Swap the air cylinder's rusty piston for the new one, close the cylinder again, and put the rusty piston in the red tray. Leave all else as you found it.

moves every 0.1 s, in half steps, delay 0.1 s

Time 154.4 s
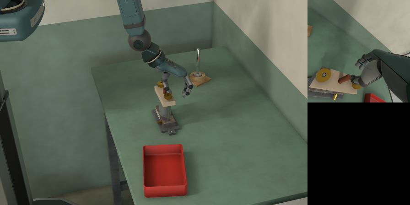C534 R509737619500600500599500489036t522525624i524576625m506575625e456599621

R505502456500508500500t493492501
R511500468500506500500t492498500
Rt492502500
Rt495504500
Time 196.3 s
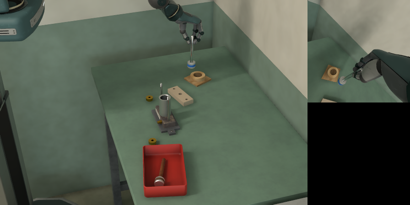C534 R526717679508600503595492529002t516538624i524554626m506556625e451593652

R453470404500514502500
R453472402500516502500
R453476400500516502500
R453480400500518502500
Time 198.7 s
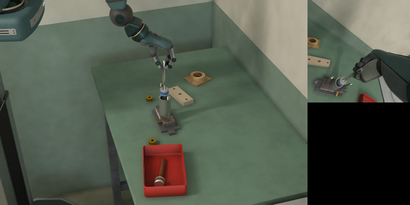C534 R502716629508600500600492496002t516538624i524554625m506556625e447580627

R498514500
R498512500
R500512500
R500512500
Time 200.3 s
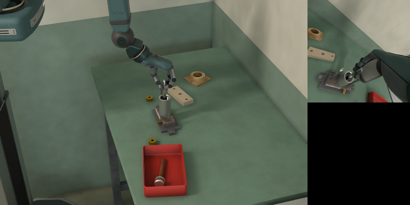C534 R501735629508600500600492496002t515537624i524554625m506556625e456598627

R500500500t500497500i500503500m500503500
Rt500495500i500505500m500505500
R500500500t500486500i501516500m500514500
Rt500489500i500516500m500513500
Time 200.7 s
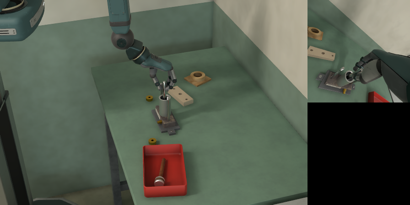C534 R501735629508600500600492496015t515531624i524560625m506562625e456598627

Rt500493500i500510500m501508500
Ri499502500m501501500
hold
hold
hold
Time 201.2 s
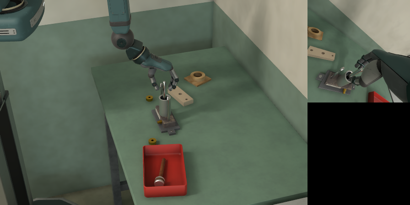C534 R501735629508600500600492496030t515524624i524570625m507570625e456598627

R500474500t500488500i500512500m500512500
R500450502t500484500i500516500m500516500
R504440509500496500500
R508448522498492502500
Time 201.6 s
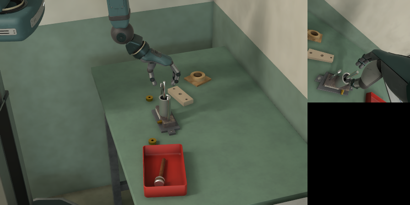C534 R502727629508600500600492497058t515511624i524583625m507583625e453590627

R521466547496484501500
R530488572494476501500
R535512585490470500500
R535532585487468501500
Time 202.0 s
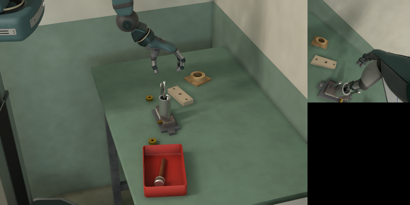C534 R507724642508600496599493513062t515508624i524585625m507585625e452588635

R532550580485468501500
R528562573486468499500
R525574566486468499500
R522584560486470499500
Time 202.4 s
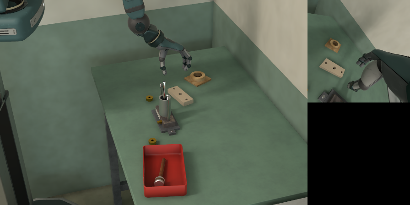C534 R513736656509599487593496536062t515508624i524585625m507585625e456601644

R518588553488476498500
R514584542492482498500
R508570530494488499500
R506552520
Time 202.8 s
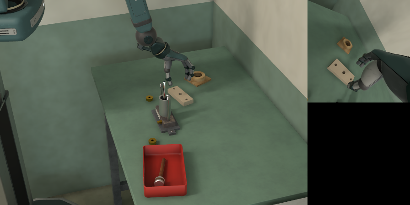C534 R517753665511598482587499549062t515508624i524585625m507585625e459618650

R502526511500498498500
hold
R500500500
R500500500500500500500
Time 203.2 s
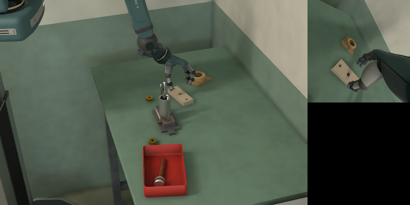C534 R517757666512598482587498550062t515508624i524585625m507585625e460622651

hold
hold
R500518498
R500534498t500504500i500496500m500496500
R500542498t500508500i500497500m500497500
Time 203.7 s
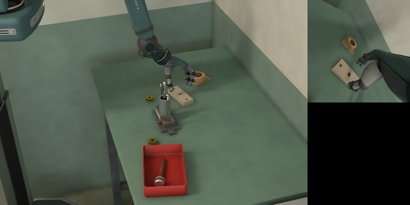C534 R517759666512598482587498550062t515508624i524585625m507585625e460623651

R500538500t500506500i500496500m500496500
R500534500t500503500
R500528500t501510499i500494500m500494499
R498516500t500504500i500498500m500498500
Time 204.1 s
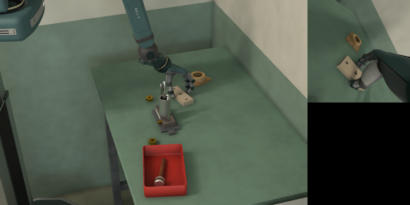C534 R517767666512598482587498550049t515516624i524580625m507580625e460632651

R500506500t501513498i500493499m500493499
Rt499496500i501500500m500500501
Rt500497500i500495500m500496500
Rt500503500i500498500m500498500
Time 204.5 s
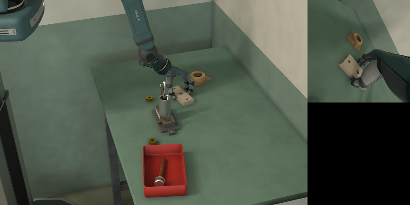C534 R517768666513598482587498550044t515518624i524577625m507577625e460633651

Rt501515498i499494499m500493498
Rt502524495i499490498m499490497
Rt502523494i499489498m499489497
Rt501523494i499487498m499487497
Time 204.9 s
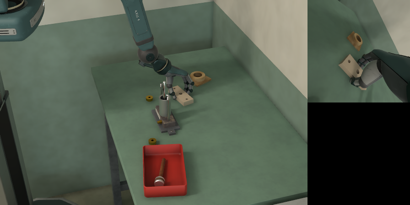C534 R517768666512598482587498550039t516522624i523576625m506575625e460633651

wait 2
Rm500488496
R500498498
R500478498
R500454498
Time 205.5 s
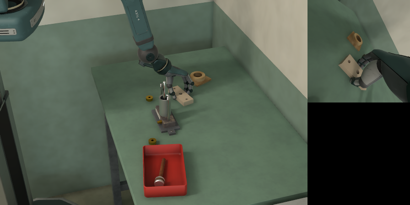C534 R517768666512598482587498550038t515521624i523575625m506575625e460633651

R499426496
R496412491
R492402480500502500500
R489402467500506500500
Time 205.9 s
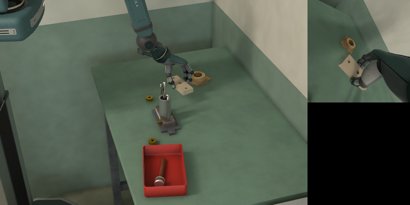C534 R516750664513597482587498549038t515521624i523575625m506575625e459615649

R483406454500508502500
R479412445498508502500
R475422434498510500500
R472430427498514500500
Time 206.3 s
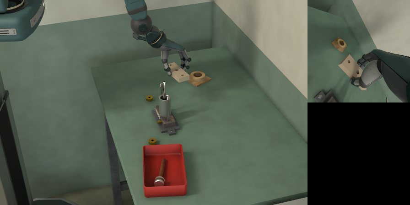C534 R513734655512597481589498545038t515521624i523575625m506575625e456601645

R468440418500516502500
R467448413500516502500
R469464416498516500500
R473482423498516500500
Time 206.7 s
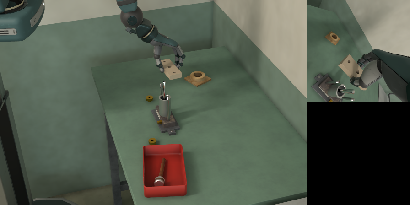C534 R505721637509597479594498533038t515521624i523575625m506575625e450585634

R479504443500512502500
R489518465
R495516485500502500500
hold
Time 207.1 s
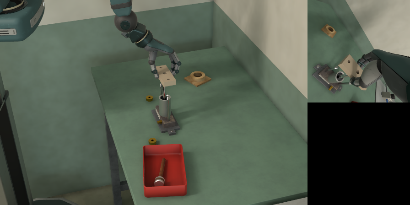C534 R502724629507597478596499528038t515521624i523575625m506575625e451586629

R498500498500500500500
hold
hold
hold
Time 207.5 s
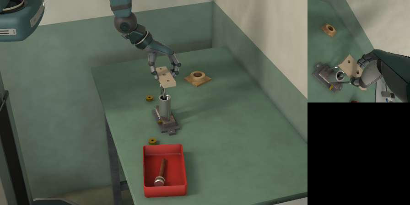C534 R502724629507597478596499528038t515521624i523575625m506575625e451586629

hold
R498502500502502500500
R496506499502504500500
R498510500
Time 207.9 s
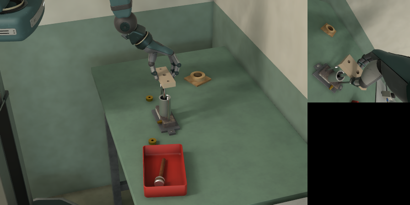C534 R502725628507597479596499527038t515521624i523575625m506575625e451587629

R500512500
R500518500
R498524500
R500530500
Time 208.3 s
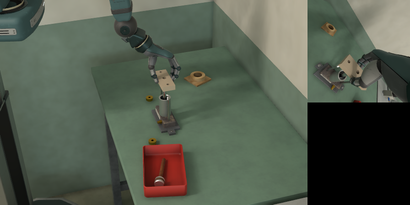C534 R502729628507598479596499526038t515521624i523575625m506575625e453591629

R500532500
R500528500
R500520500
R500516500
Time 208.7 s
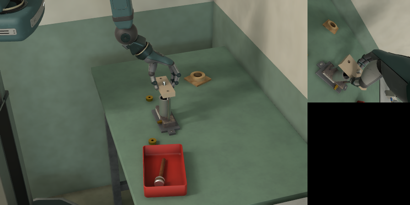C534 R502734628507598479596499526038t515521624i523575625m506575625e455595629

R498518500
R500520500
R500518500
R498512502t501524493m500489497
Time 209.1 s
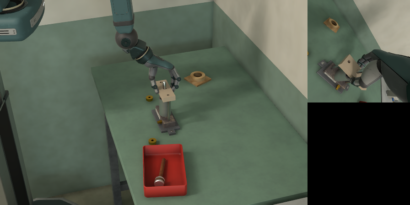C534 R502739628507598479596499526038t515521624i523575625m506575625e457600629

hold
R500498500
hold
hold
hold
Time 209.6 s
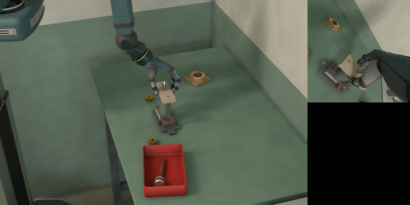C534 R502739628507598479596499526038t515522624i523575625m507575625e457600629

R500510500t500512497i500494499m500494498
R500520500t500500501i500499500m500499500
R500518500t500498500i500502500m500502500
Rt500497500i500504500m500504500
Rt500493499i500508500m500508500
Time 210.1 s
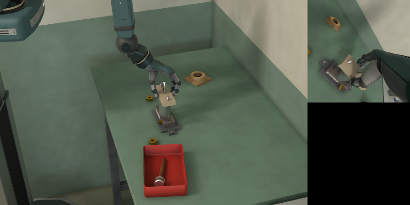C534 R502742628507598479596499526043t515518625i524576625m507576625e458603628

Rt500492500i500505500m500505500
Rt500495500i500502500
hold
hold
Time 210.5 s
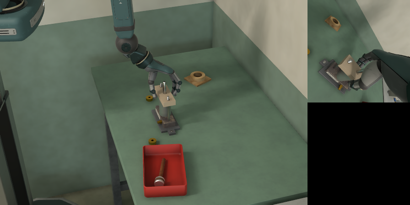C534 R502742628507598479596499526055t515512624i524582625m507582625e458603629

R498474500
R500448500
R500430500500500500500
R497428505t500506500i500495500m500495500
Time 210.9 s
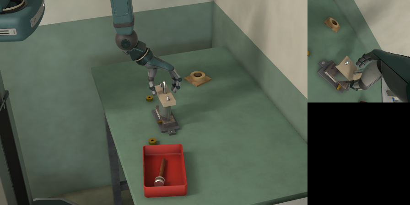C534 R502735628507598479596499526055t515512624i524581625m507582625e455595629

R489440522502496500500
R481460543504494501500i500495500m500495500
R472488566508494502500t500503500i500499500m500499500
R466514583511494504500t501510499i500495500m499495499
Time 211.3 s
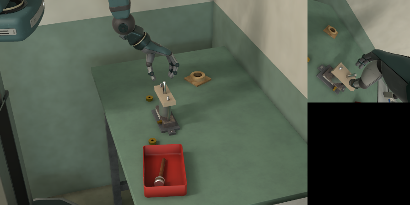C534 R500725633507598480596499528045t515517624i524577625m507577625e451587631

R464540584513498505500t501503500i500498500m500498500
R465558579515502505500t501510499i500494500m500494499
R470576567517506506500t500495500i500502500m500501500
R476586558517508506500
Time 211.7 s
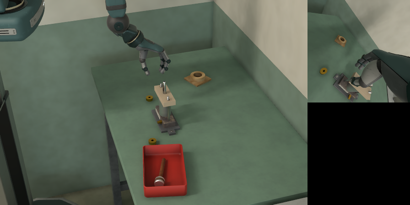C534 R492734651504599490596499529032t516525624i524572625m507573625e454596643

R480590549513506505500
R484584539509504504500
R486570528505502503500
R492552519504500501500
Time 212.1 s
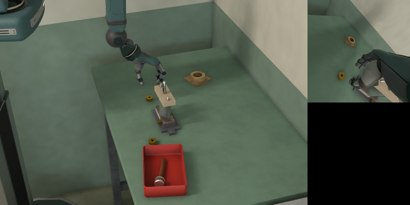C534 R488752660500600499597500525042t515518624i524575625m506575625e458612650

R496528509
hold
hold
hold
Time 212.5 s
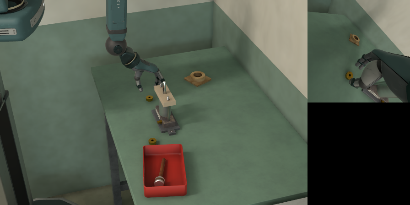C534 R487757662500600500597500525042t515518624i524575625m506575625e459616651

hold
R500516500
R500534500t500504500i500495500m500496500
R500542500i500498500m500499500
R500538500i500496500m500497500
